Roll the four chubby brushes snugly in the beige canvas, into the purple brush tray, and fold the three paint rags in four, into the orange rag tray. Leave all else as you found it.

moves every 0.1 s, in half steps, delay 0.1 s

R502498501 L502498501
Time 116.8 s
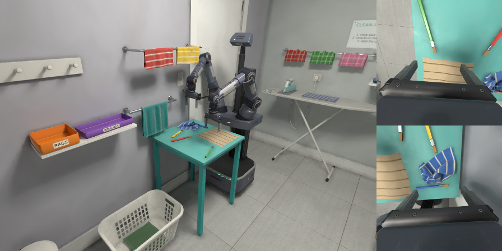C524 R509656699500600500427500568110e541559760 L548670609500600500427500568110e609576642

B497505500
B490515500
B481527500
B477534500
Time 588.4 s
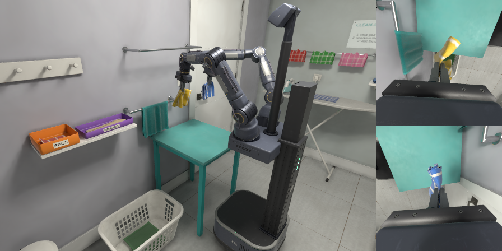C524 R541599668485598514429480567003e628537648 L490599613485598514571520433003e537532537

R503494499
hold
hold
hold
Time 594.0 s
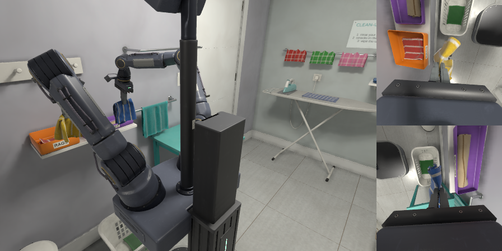C524 R409597531485598514429480567003e498535512 L357598476485598514571520432003e407531401

B515565500
B514561499
B514556499
B512549500
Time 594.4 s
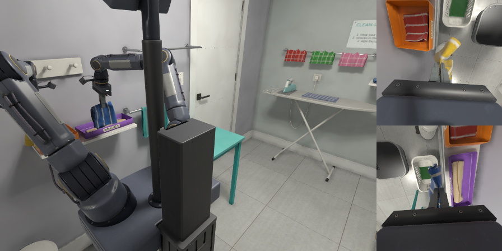C524 R383597514485598514429479568003e470535494 L331598459486598514571520432003e378531383

B510544500
B508536499
B507528499
B505519500
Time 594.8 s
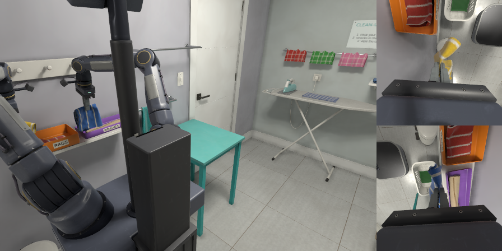C524 R370597505485598514429480568003e457535485 L318598451486598514571520432003e364531374

B503510500
hold
hold
hold
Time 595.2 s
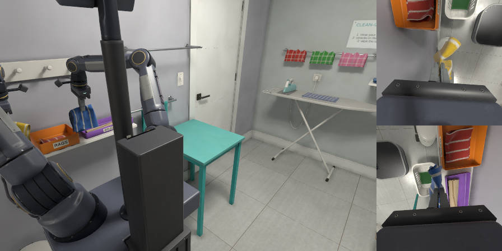C524 R368597504485598514429480568003e454535483 L316597450485598514570520432003e362531373

hold
hold
hold
hold
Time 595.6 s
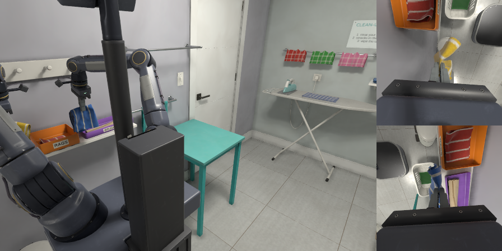C524 R368597504485598514429480568003e454535483 L316597450485598514571520432003e362531373

hold
hold
hold
hold
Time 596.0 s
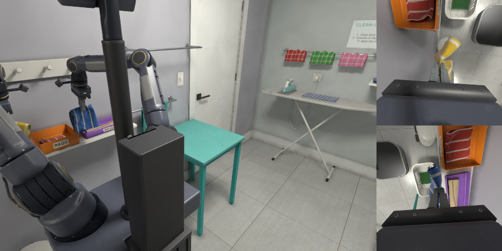C524 R368597504485598514429480568003e454535483 L316597450485598514571520432003e362531373

hold
hold
hold
hold
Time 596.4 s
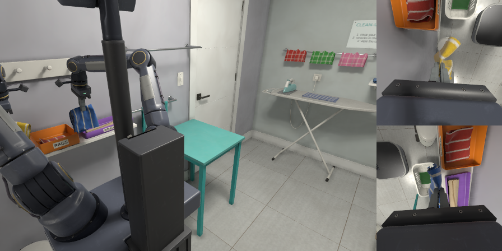C524 R368597504485598514429480568003e454535483 L316597450485598514570520432003e362531373

hold
hold
hold
hold
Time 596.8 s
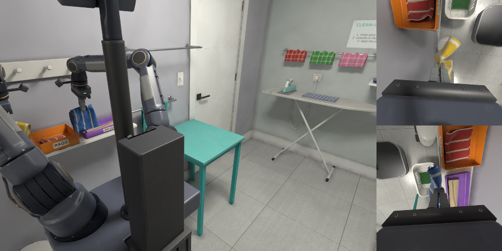C524 R368597504485598514429480568003e454535483 L316597450485598514571520432003e362531373

hold
hold
R487498499503500503500
R471496501505500504500
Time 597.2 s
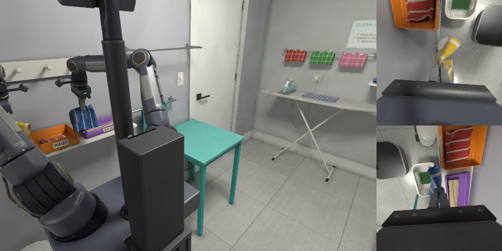C524 R367597504484598515430479568003e454536483 L316597450485598514570520432003e362531373

R459496500506500507500
R454496502506500507500
R448496504508500508500
R442496503508500508500
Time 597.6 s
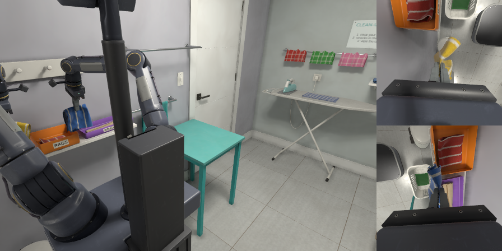C524 R357597505480596519431473567003e446538483 L316597450485598514571520432003e362531373

R437496504506498507500
R435496505506498507500
R433498508508500508500
R432500510508500508500
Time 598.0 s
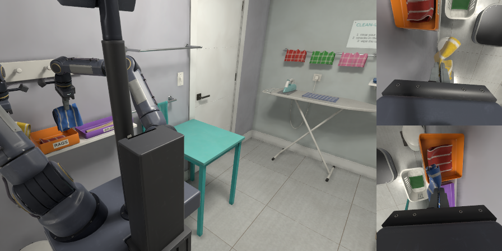C524 R344596506476595522431468565003e438542482 L316597450485598514570520432003e362531373

R434502511506500507500
R436502512506500507500
R438504513508500508500
R442504514508500508500
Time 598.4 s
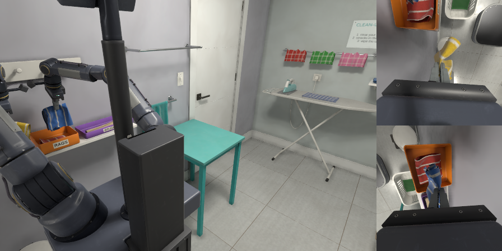C524 R330597509472592526433462564003e425550479 L316597450485598514570520432003e362531373

R447506516506500507500
R455508518506500507500
R464508517508500508500
R473506517508500508500
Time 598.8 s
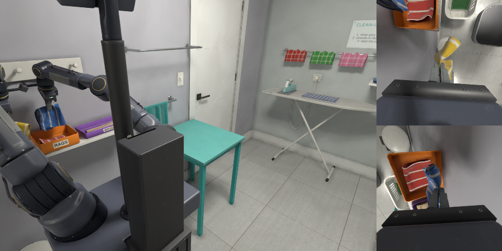C524 R319599513468590530435456562003e412561474 L316598450485598514571520432003e362531373

R484512513506500507500
R492522508504500506500
R498530506505500504500
R498534506505498504500
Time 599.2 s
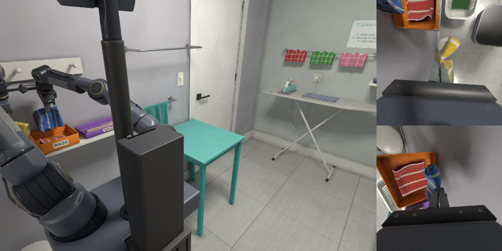C524 R315603515465587534437451560003e410565473 L316597450485598514571520432003e362531373

R495538507504500506500
R495536507504500506500
R495534507505500504500
R498526506503500503500
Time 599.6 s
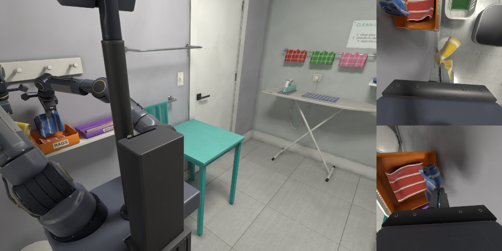C524 R313611517462585536438447558003e412564476 L316597450485598514571520432003e362531373

R502514501501500503500
hold
hold
hold
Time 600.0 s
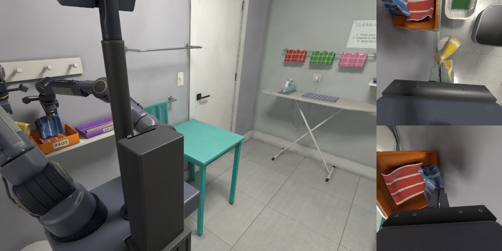C524 R313614517461584537439446558003e413564477 L316597450485598514571520432003e362531373

hold
R503498499
hold
R502498501502500501500
R494500504503500503500
R488504508506500507500
R485506509508500508500
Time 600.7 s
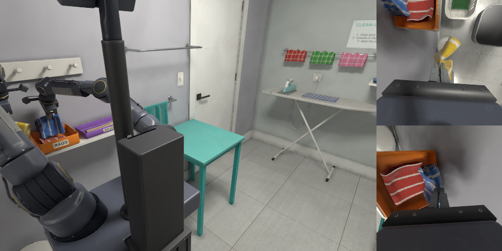C524 R311614518459583538440444557003e412565477 L316597450485598514571520432003e362531373

R485506509508498508500
R491504505
R499506502
R504508500
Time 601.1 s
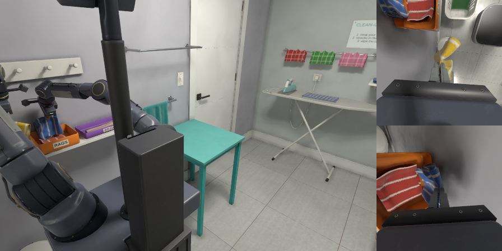C524 R308616519456580541442440554003e411567477 L316598450485598514571520432003e362531373

R505510498
R512508492497500497500
R520506485496500494500
R524506480494500493500
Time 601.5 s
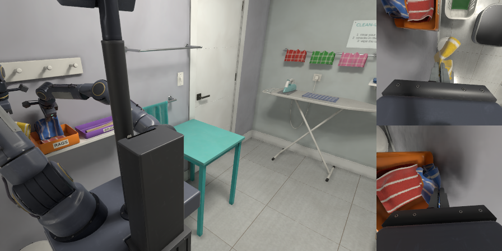C524 R310618519457581540441441555003e412566477 L316598450485598514571520432003e362531373

R526506481492502492500
R526512481492500492500e508498512
R524518480492500492500
R527520479491500492500
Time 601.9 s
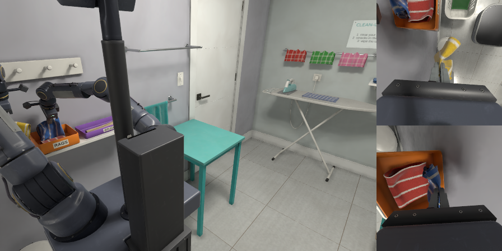C524 R314620515461585537438447558003e414564478 L316597450485598514571520432003e362531373

R525520478491500492500
R524520480492500492500
R521524481492500492500
R521522483492500492500
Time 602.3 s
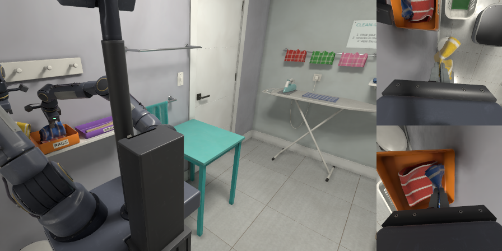C524 R318625510466589531435454561003e415563480 L316597450485598514571520432003e362531373

R521524483492500492500
R521522483492500492500
R520522485492500492500
R521522483493500491500
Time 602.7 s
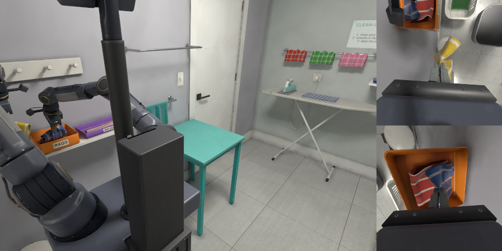C524 R322630507471592526433461563003e416563481 L316597450485598514571520432003e362531373

R521522483494500493500
R518518484494500493500
R516516487492500492500
R514516488492500492500
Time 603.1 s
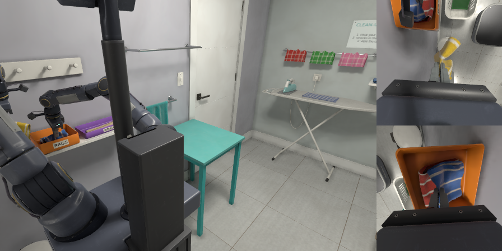C524 R326635504477595522431468565003e416564482 L316597450485598514571520432003e362531373

R514516488494500493500
R516516487494500493500
R516516489494500493500
hold
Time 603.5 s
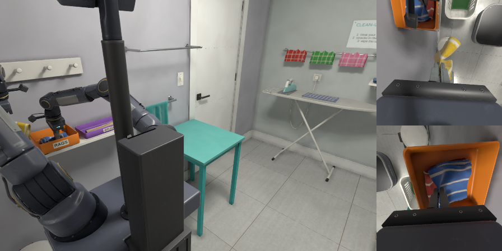C524 R328639501483597517430476567003e415566482 L316597450485598514571520432003e362531373

R505502498498500499500
hold
hold
hold
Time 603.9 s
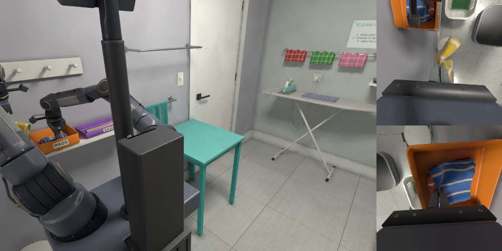C524 R329640500484597515429478567003e415566482 L316597450485598514571520432003e362531373

hold
R503500499498500499510
R503500497497500497515
R505502498497500497500
R505500498497500497500
R505498498495500496500
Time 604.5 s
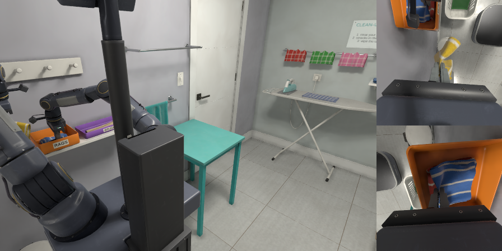C524 R329641500485598514429480567003e415567482 L316597450485598514571520432003e362531373

R504496495495498496505
R504496495495498496500
R505494498495500496500
R505488498497500497500
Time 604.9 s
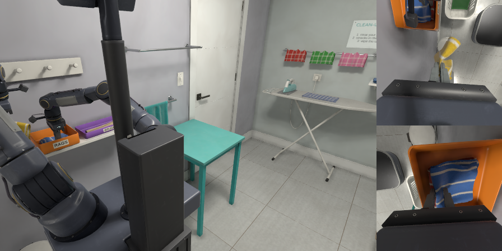C524 R330640500489599510428485568019e413569482 L316597450485598514571520432003e362531373

R505482498499500497500
R505478498
R505478498
R503478497498500499500
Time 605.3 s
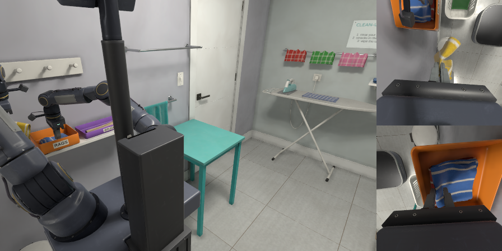C524 R330637499490599509428487568019e413568481 L316597450485598514571520432003e362531373

R503478497
R505474498500500500500
R505466498503500503500
R505462498
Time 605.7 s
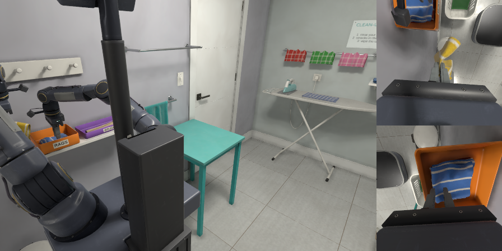C524 R331632499490599509428487568019e414566481 L316598450485598514571520432003e362531373

R504464500503500503500
R503464499503500503500
R503466499505500504500
R503480497
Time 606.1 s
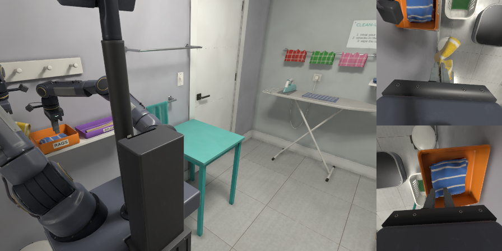C524 R331625499488599511428484568019e415563480 L316597450485598514571520432003e362531373

R504492500
hold
hold
R503498499
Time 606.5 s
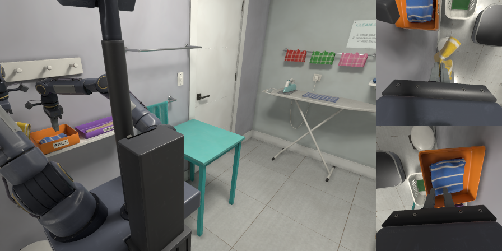C524 R331622499487598512428482567019e416561480 L316597450485598514571520432003e362531373

hold
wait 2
R512484503500500500505
R525468508500500500510
R539458515
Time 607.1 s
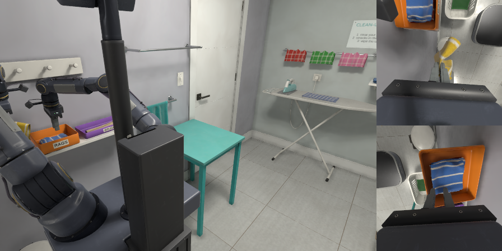C524 R332620499487598512428482567019e417560480 L316598450485598514571520432003e362531373

R549458519501500503515 L504498502
R559458525 L504496515503500503500
R566458528500500500505e561466526 L504494530505500504500
R573462532 L505494544504500506500
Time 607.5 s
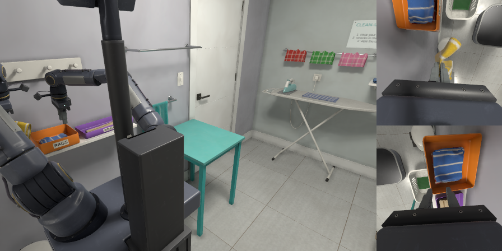C524 R345611505486598513428481567039e430550484 L316597453484597516570523432003e362531374

R577468533500500500505 L505494550506500507500
R581472535 L504494556506500507500
R583472534502500501505 L504492561506500507500
R579476534 L504492567506500507500
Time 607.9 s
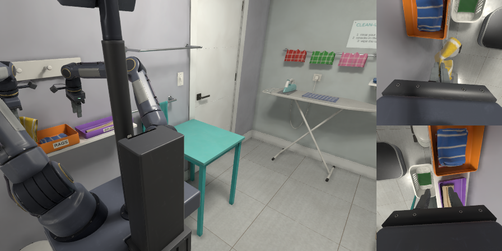C524 R361604512485598513428480567049e446542488 L317596465480596519569528433003e361533382

R573480532500500500505 L503494569507500505500
R568484529 L502496571507500505500
R564486528502502501505 L503494575506500507500
R554488521 L501494572506500507500
